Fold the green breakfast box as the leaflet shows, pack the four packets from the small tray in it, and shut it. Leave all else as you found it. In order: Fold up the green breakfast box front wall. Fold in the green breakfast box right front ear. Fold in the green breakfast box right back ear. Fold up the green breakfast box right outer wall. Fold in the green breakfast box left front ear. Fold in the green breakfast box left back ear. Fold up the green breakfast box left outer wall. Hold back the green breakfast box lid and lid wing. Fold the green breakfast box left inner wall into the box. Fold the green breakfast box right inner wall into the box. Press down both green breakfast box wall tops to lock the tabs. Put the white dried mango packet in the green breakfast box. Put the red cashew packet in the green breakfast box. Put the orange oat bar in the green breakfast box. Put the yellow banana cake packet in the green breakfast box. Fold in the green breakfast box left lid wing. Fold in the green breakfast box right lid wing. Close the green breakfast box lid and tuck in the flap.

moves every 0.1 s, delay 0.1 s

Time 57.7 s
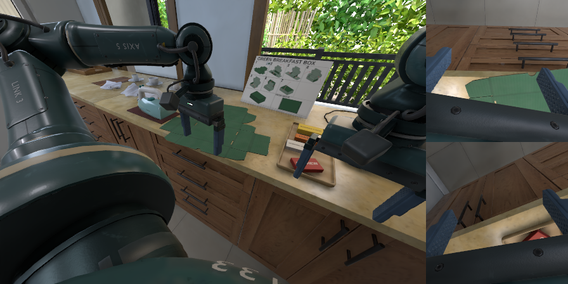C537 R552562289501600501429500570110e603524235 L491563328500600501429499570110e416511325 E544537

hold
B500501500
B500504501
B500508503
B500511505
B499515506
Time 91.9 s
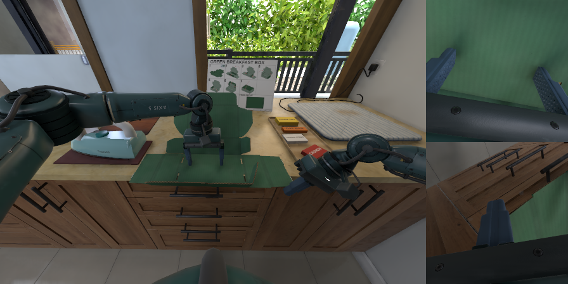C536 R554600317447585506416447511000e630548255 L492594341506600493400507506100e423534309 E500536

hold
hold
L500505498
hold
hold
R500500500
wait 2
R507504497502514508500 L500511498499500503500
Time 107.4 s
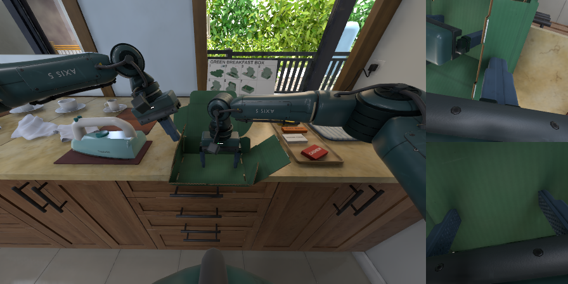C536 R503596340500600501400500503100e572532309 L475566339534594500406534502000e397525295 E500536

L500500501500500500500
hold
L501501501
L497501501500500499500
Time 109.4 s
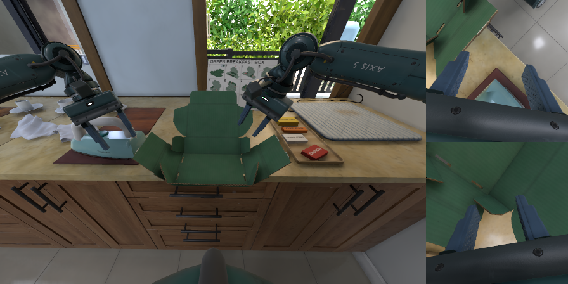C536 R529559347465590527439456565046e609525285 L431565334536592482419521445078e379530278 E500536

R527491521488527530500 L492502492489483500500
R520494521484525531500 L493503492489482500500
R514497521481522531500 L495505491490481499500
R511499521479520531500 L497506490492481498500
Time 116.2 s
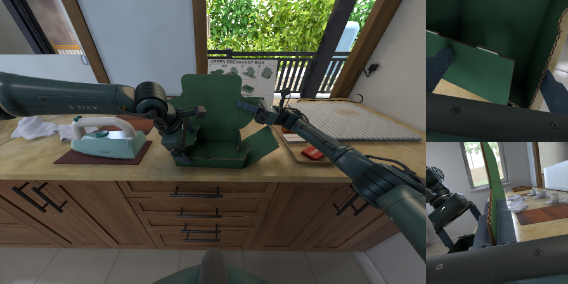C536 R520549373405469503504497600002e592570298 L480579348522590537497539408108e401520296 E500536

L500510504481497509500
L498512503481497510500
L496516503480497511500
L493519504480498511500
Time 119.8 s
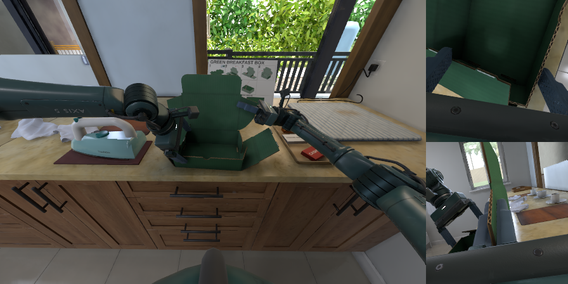C536 R519550373405469503504499600002e592571298 L476578348527585546496548413108e395521291 E500536

hold
R499504499500497500500 L500500504498501500500
R499504499500495500500 L499499508496503500500
R499504499499494500500 L499498509495502500500
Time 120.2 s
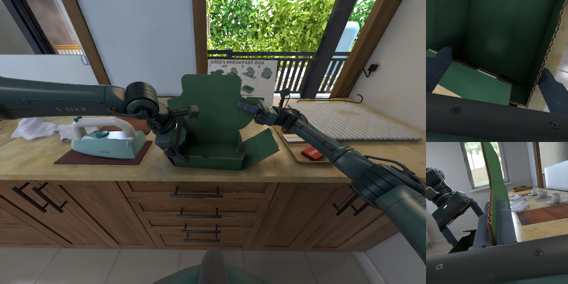C536 R519550373405469501502498600003e591570299 L476578349528586543494546411108e395521292 E500536

R499504499499493500500 L500498508496501500500
L501499507497500500500
L501500506497500500500
L500500504
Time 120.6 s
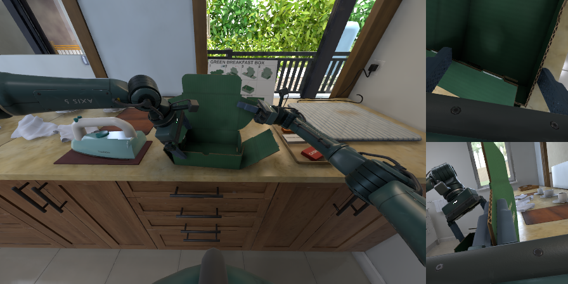C536 R519550373405468498498498600003e589569301 L476577352528589537494540409109e397522293 E500536

L500500503
L500500502
hold
L500500502502499500500
L498497500508498500500
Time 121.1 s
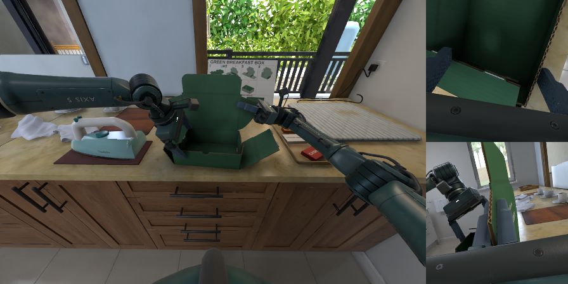C536 R519550373405468498498498600003e589569301 L476577352528589537494540409109e397522293 E500536

L495494498515497499500
L489493497519490499500
L484492496520482500500
L479493494516473500500
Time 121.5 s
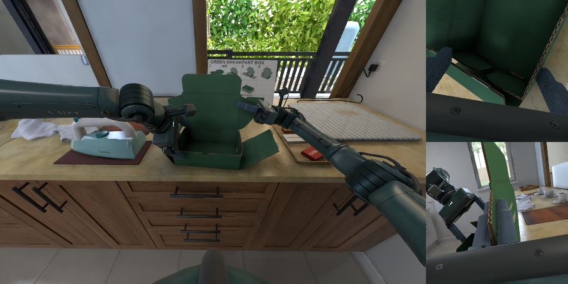C536 R519550373405468497498498600003e589569301 L472574350520576562507562422108e392520289 E500536

L476496494510466499500e510491504
L477501497498468495500e509495505
L480506501489476490500e500501500
L486510504482488485500
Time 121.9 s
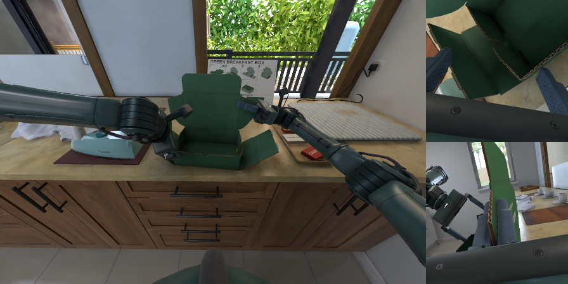C536 R519550373405468498498498600003e589569301 L462574348498575566543560433108e394518289 E500536

L493512506480499483500
L499511507483508486500
L504508508487513490500
L508506508490516495500
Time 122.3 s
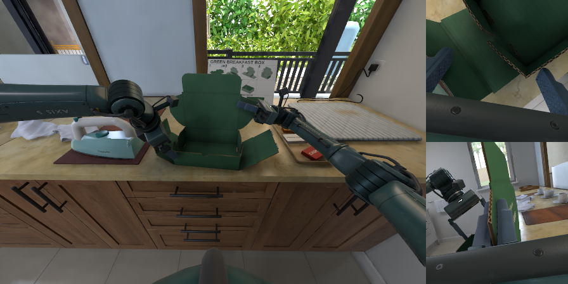C536 R519549373405468498498498600003e589569301 L461578351518588544546532417108e388525287 E500536

L511503507494518499500
L514502506497517501500
L517501505498515503500
L519500504498510506500
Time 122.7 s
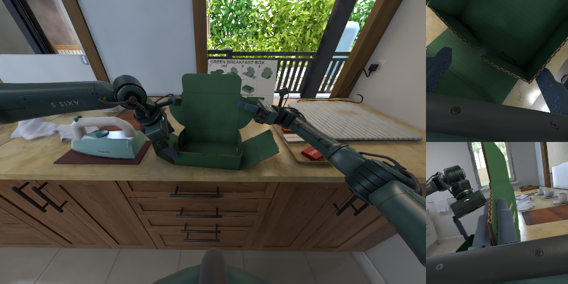C536 R519549373405468497498498600003e589569301 L466579352525592531523525406109e392526291 E500536

L520500502498505509500
R499504498 L521501501496500510500
L521502501494497509500
L520503501493495508500
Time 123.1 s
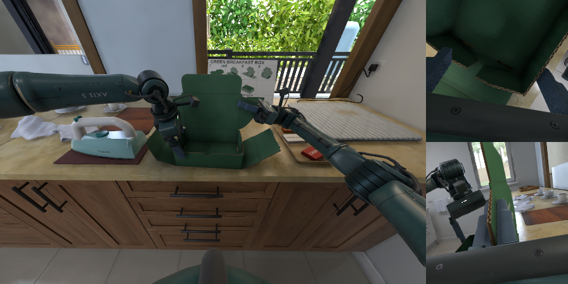C536 R520549373405468497498498600003e589569301 L474580352512596524517521404109e404523299 E500536

L517505501492495507500e533493514
L512504501494496503500
hold
L502500502501499499500
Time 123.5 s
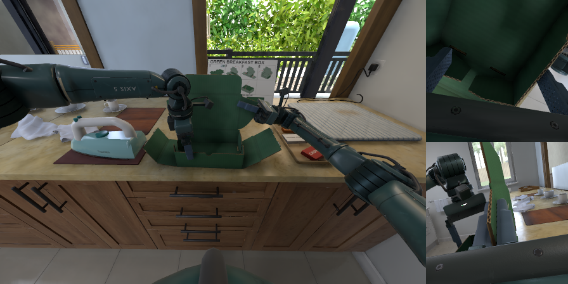C536 R520550373405468497498497600003e589569301 L478581351505599515520514403109e413521302 E500536

hold
R498503499 L502498500502500499500
R498503503495498499500 L500489489509501498500
R498502508492498500500 L497478478515503497500
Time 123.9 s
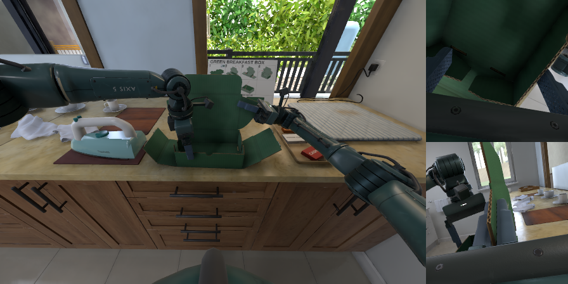C536 R519549373405468498497500600003e588569301 L478579349506598521520520404108e410519300 E500536

R499502513489498500500 L490470475511506495500
R500502519487499500500 L483468480503509493500
R501503521487500500500 L475472486497509492500
R501503519488500501500 L469477490494509492500
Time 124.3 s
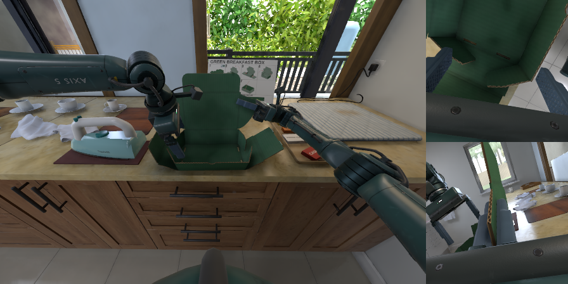C536 R520550381405468502496517598002e581566305 L471566341517594529512527404108e395517290 E500536

R501503516490500501500 L463485494494508493500
R500502512493500501500 L460492497495506495500
R500500506496500500500 L458496499496505496500e476512478
R500500502 L460498499496504496500
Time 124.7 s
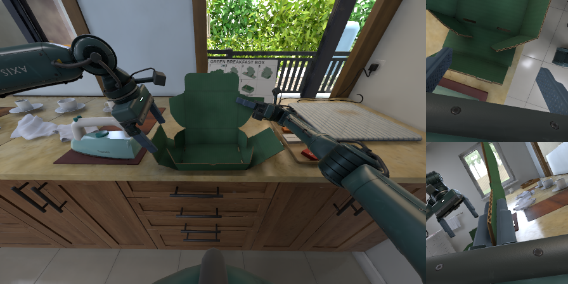C536 R520551386405468505495528596002e573563308 L454562339528594519504519402108e383523280 E500536

L475499499
R500500500500500501500 L491500500499501500500
hold
hold
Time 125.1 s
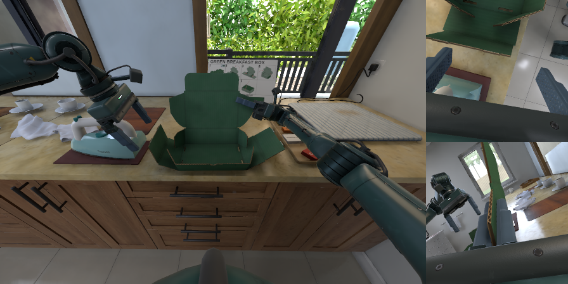C536 R520551386406467505495529596002e573563308 L447561339530594517502517401108e380525277 E500536

L497510489500496498500
L494519478500493496500
L495528478501493495500
L501533486500495496500
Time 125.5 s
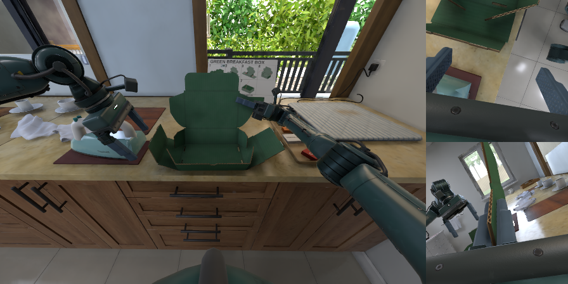C536 R520551386406467505495529596002e573563308 L446569332533592520510517402108e374530270 E500536

L508532493499496497500
L513524498499495499500
L521514502500493500500e508494513
R500500499501500500500 L527506504501492500500
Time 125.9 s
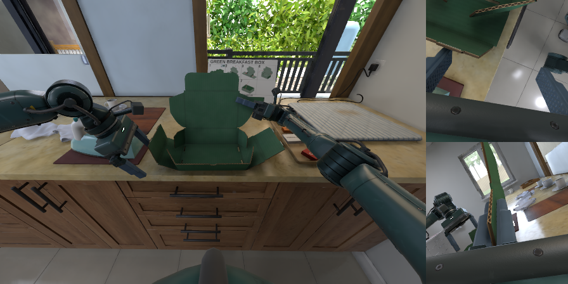C536 R520551386406467505496529596002e573563308 L451579331534592522518516403108e375532272 E500536

R500499496503500500500 L530501506503489501500
R500498491506500501500 L530499507504487502500
R499497486509500500500 L528498508504488502500
R499497483511500500500 L522498511504492503500
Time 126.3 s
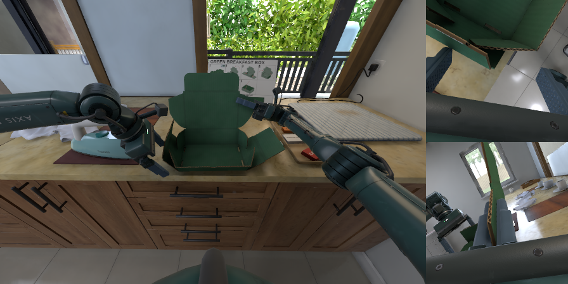C536 R519551382405468502496521598002e579565306 L464579334527591531534521409108e383527282 E500536

R499497481512500501500 L511499520503501503500
R499499482511500501500 L502500529502509503500e510499511
R498499484509500501500 L501502532502509503500e512499512
R497501487506499500500 L504504530502504503500
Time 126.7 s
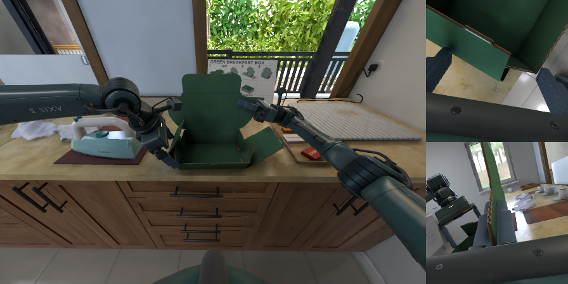C536 R520550375405468498497503600002e586569302 L467578344526591532527525407108e389525288 E500536

R497502492503499500500 L507507526501501503500
R498502495502498500500 L508502520500501503500
R498503497 L509501512499500505500
R498504498 L511501505498499507500
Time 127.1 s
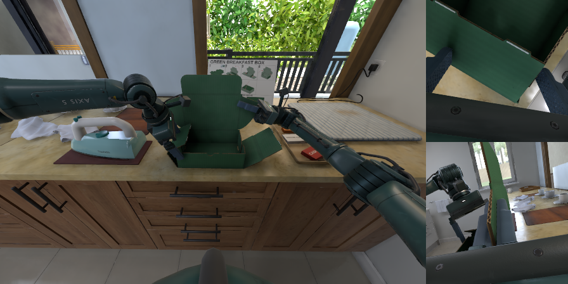C536 R520550373405468497497498600003e588570301 L470579351521593531524526406109e396524294 E500536

L514502502495498511500
L516503502492497514500
L519505502490496513500
L519506501490495509500
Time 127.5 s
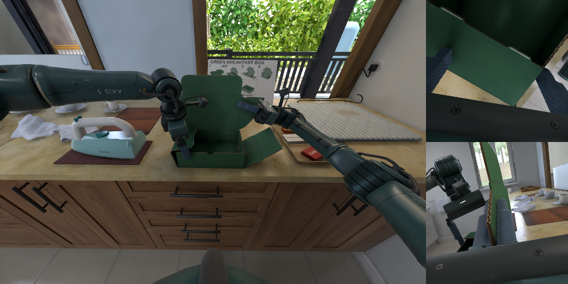C536 R520550373405468496497497600003e588570301 L476579351502598521523520405109e412520301 E500536

L513506501494497504500
hold
hold
hold
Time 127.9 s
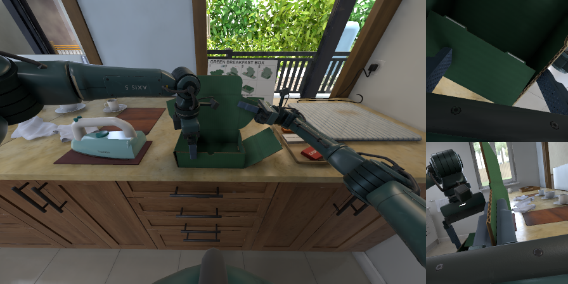C536 R520550373405468496497497600003e588570301 L480580351497599516524516404109e418520304 E500536

L502505501496501499500
L502507501492503499500
L501509502491507498500
L499509502491510498500
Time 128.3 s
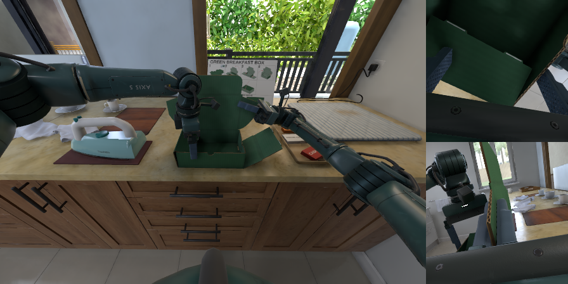C536 R520550373405468496497497600003e588570301 L480582351498600508519508402108e420522305 E500536

L498508502494507499500
hold
hold
hold
L496503498498506499500
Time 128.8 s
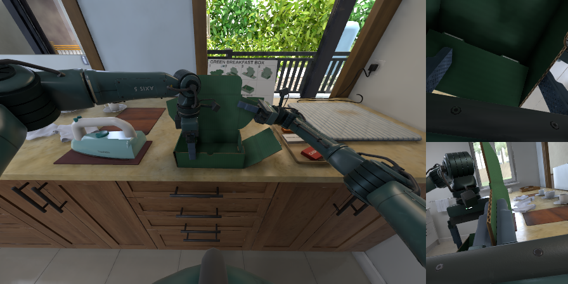C536 R520550373405468496497497600003e588570301 L480583352499600503513503401108e420524306 E500536

L493504494496512499500
L490503490496515500500
L490502487498516500496
L489502487499517500500
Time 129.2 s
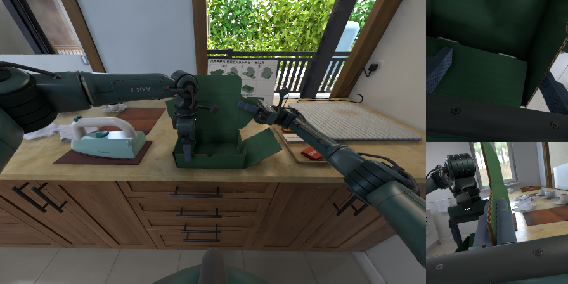C536 R519550372405468496496498600003e588570301 L478584349499600501496501400108e416525305 E500536

L489502489499519500493e486499494
L486501490498525500500e486500494
Re502496500 L483501492498532500491e484503494
L483501498499537501500
